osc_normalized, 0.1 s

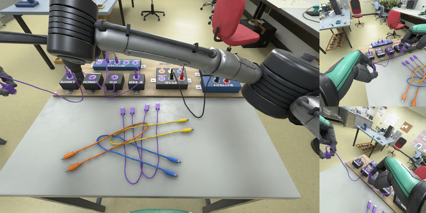R 465 207 172, 17 29 -94, 90 34 26, 2, tips 14 34 125, 16 58 126, 7 45 64, -10 43 56, -22 42 51. L 414 366 167, 2 -55 -83, -100 0 -2, 3, tips 16 -34 125, 16 -59 126, 6 -45 63, -10 -43 56, -22 -42 51. Base. Head 0 40. Camera 162 0 399, 64 0 -77, 0 -100 0

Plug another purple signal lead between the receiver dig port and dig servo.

[0.036, 0.003, 0.052, 0.101, 0.106, -0.099, 1.00, 0.000, 0.000, 0.000, 0.000, 0.000, 0.000, 0.000, 0.000, 0.000, 0.000, 0.000, 0.000, 0.000, 0.000, 0.000, 0.000, 0.000, 0.000, 0.000, 0.000, 0.000, 1.00, 0.000, 0.000, 0.000, 0.000, 0.000, 0.000, 0.000, 0.000, 0.000, 0.000, 0.000, 0.000, 0.000, 0.000, 0.000, 0.000, 0.000, 0.000, 0.000, 0.000]
